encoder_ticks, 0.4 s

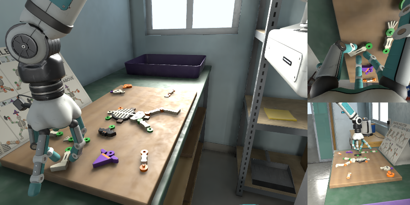R joints -26 53 86 0 41 169, 602 261 43, 0 0 -100, -81 -59 0, 25, tips 0 -21 147, 113 -37 129, 12 16 147, -12 16 147, -111 -36 131. Torso joints 712. Base. Camera 270 527 325, 33 -86 -39, -94 -35 -4
1756,2656,3026,2046,2510,3976,25,0,-21,147,113,-37,129,12,16,147,-12,16,147,-111,-36,131,712,0,0,2048

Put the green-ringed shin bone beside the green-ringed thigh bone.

1756,2662,3025,2046,2504,3976,15,0,-16,147,112,-36,130,9,12,147,-9,12,147,-112,-37,129,712,0,0,2048
